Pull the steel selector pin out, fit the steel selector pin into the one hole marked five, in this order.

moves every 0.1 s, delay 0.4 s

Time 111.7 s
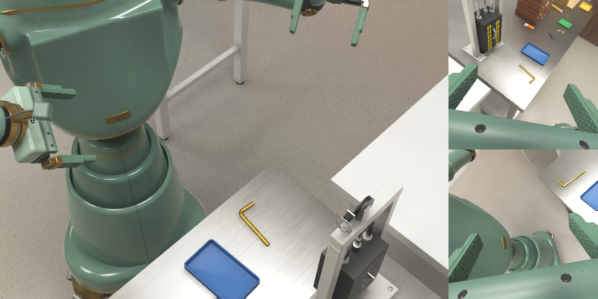C553 R443719420560564548533535412110e358731409 L550726482474550417404500530110e552764557

hold
Le499497506
Le498492516
Le497489523
R499499501 Le497486523
Le497485523
Le496484522
Le496484520
Le496484518
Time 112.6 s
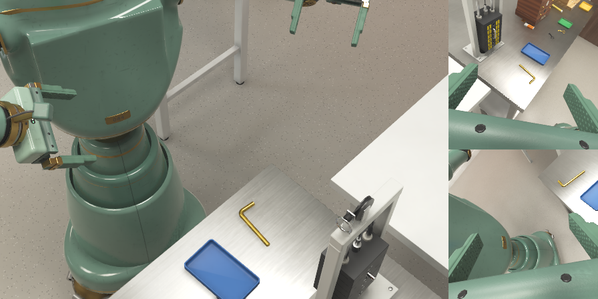C553 R443720420560564548533535412110e358731409 L550727482475550417404500530110e551761563

Le495484519
Le495481518
L499500500e495482516
Le494482517
Le494482515
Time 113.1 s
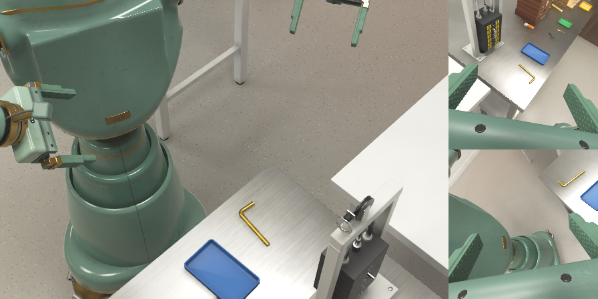C553 R443719420560564548533535412110e358731409 L550726482475550417404501530110e550752574

L500501498499500501500e495485512
L500504489496502501500e500494502
L499509477494503501500
L499514464491504501500
L498519456488504501500
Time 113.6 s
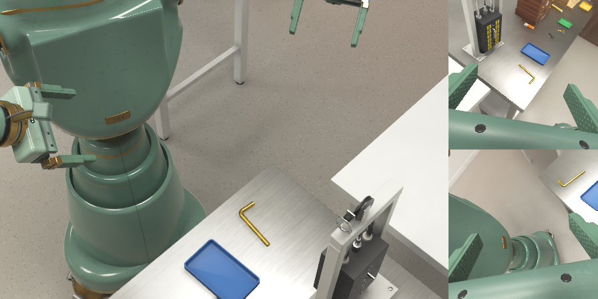C553 R443719420560564548533535412110e358731409 L550726482475550417404501529110e547743582

L496522452487504502500
L496524450487503503500
L496527449487500503500
R500500500 L496526454489496502500
L497520468493495501500
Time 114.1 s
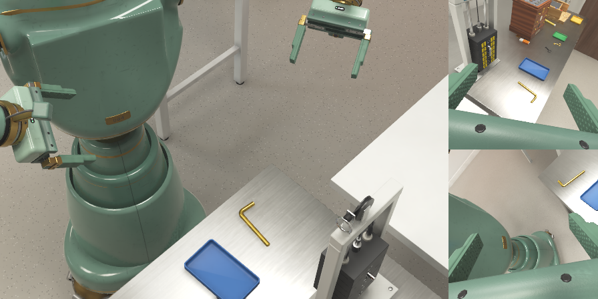C553 R443719420560564548532535412110e358731409 L549733466468537413407503536110e550741579

L499512481496495500500
L500508487497495500500
L499507488498496501500
L499508487498496501500
L499508487498496501500
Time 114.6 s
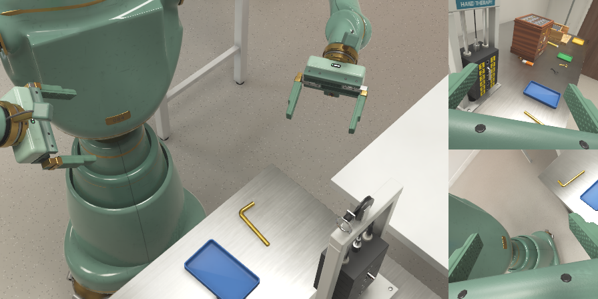C553 R443719420560564548532535412110e358731409 L547745443468520407406505533110e558736567

L500508488498496500500e504493488
L502508490498495500500e503497490
L502508491499494500500
L501509491500494500500
L499508490499494500500
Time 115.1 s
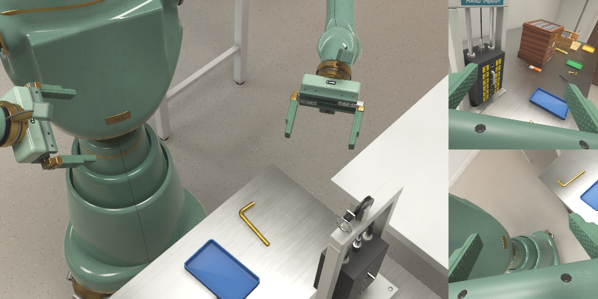C553 R443719420560564548532535412110e358731409 L547749436475515404404505526110e561732561

L499508490499494500500
L499508490499494501500
L499507490499494500500
L499511487499491500500
L499516480499486501500
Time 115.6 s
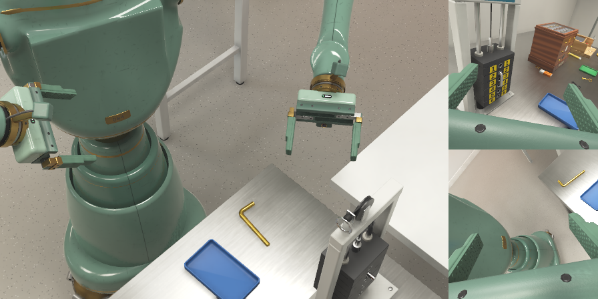C553 R443719420560564548532535412110e358731409 L547753430484513402402505517110e563733556

L498519476499482501500
L498519477500480500500
L498518480500479500500
L498518482500479501500e482547465
L498518483501479501500e476547464
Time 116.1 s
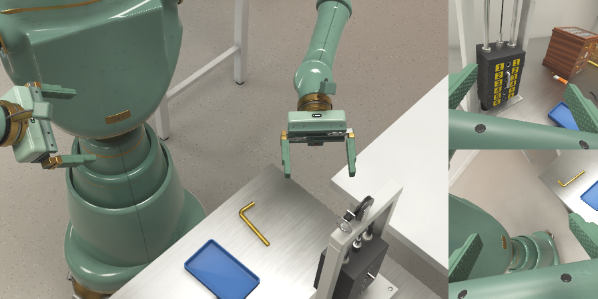C553 R443719420560564548532535412110e358731409 L546759422501511401400504499110e563742549

L498517484501479501500
L498514486500479502500
L498515487500479502500
L498514489501481501500
L498512491500483501500
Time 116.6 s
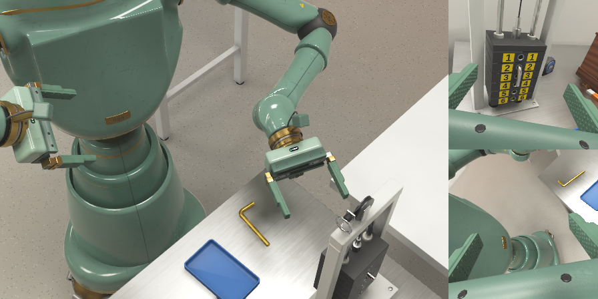C553 R443719420560564548532535412110e358731409 L546768411537512408407503463110e556765531

L499509493500486501500
L499507496500490501500
L500504498500494501500
hold
hold
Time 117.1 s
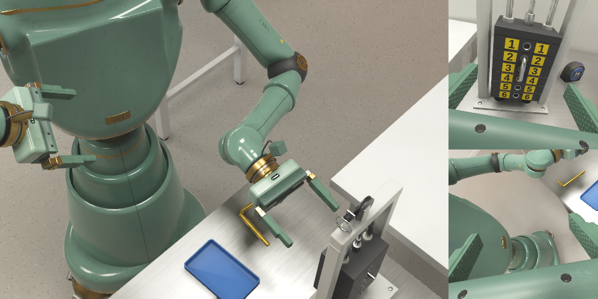C553 R443719420560564548532535412110e358731409 L545776405564514425424501435110e539781514

hold
hold
L504499496499500500474
L508498492499500501460
L513497487499500501460
L515498485499500501461
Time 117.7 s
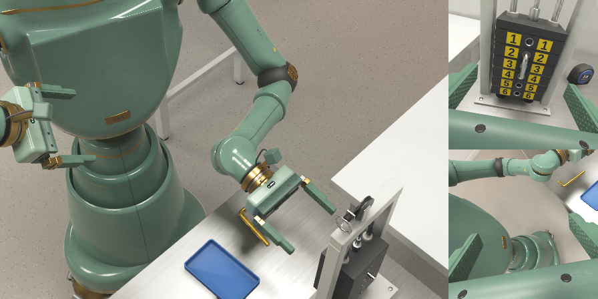C553 R443719420560564548533535412110e358731409 L545777404569516430429500430110e533784509

L514497486
L511498489499501501488
L507499493
L504500496
hold
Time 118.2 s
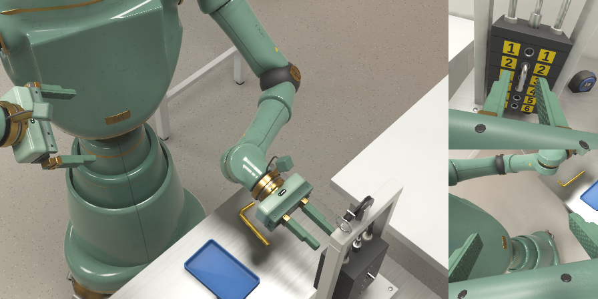C553 R443719420560564548532535412110e358731409 L551777398569515430429498430032e535782506

hold
L500499501
L500499501500500500480
hold
hold
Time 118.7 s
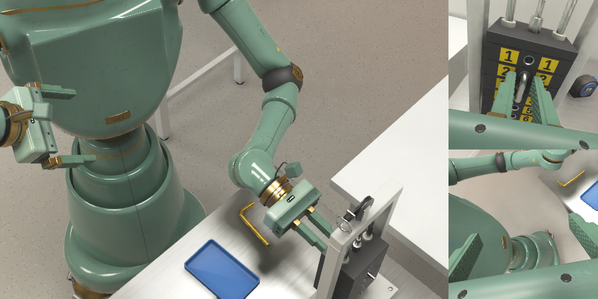C553 R443719420560564548532535412110e358731409 L553776395569515429428497430021e536780504

hold
L499499502
L496499505
L491499510
L484499516
L478499522
L473499527
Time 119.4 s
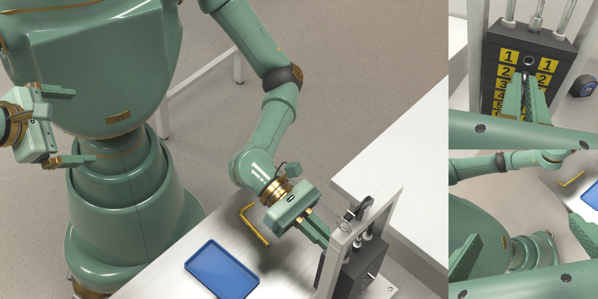C553 R443719420560564548533535412110e358731409 L553776395568515429428497430007e536780504

L472499528
L474499525
L480499519
L485500514
L490502510
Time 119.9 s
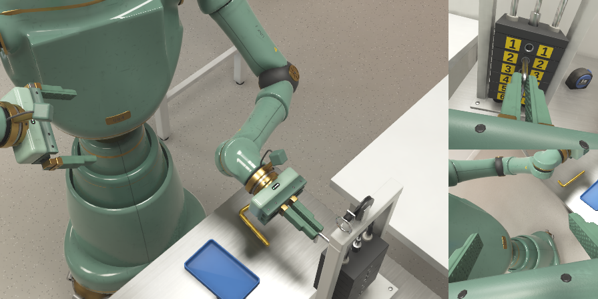C553 R443720420560564548533535412110e358731409 L545776404569515429429497430007e533784509

L493507508
L495514505e501501506
L497522503e502501507
L499525502
L499526502
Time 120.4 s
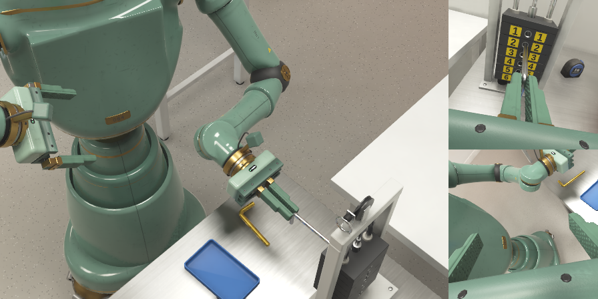C553 R443719420560564548533535412110e358731409 L536776413569515429428497430007e529789515

L500522501
L500515500
L500508500
hold
hold
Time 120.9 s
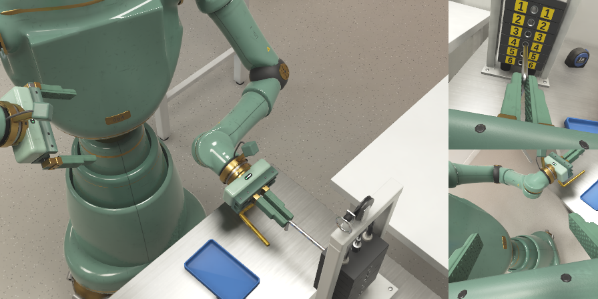C553 R443719420560564548532535412110e358731409 L534787415569515429429497430007e529790518

L500500501
hold
L501500500500500499500
L502499498
L503499496
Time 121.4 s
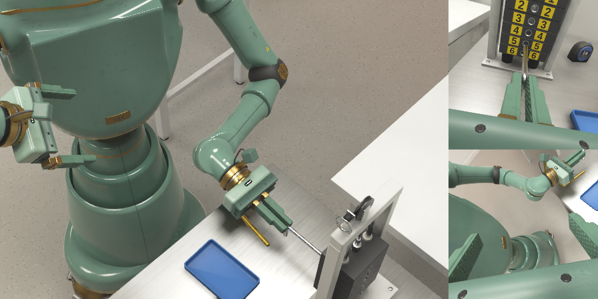C553 R443719420560564548533535412110e358731409 L534792415569515429429497430007e529790519

L504499496499500500500
L505499496
L505499497499500499500
L504499496
L504500496
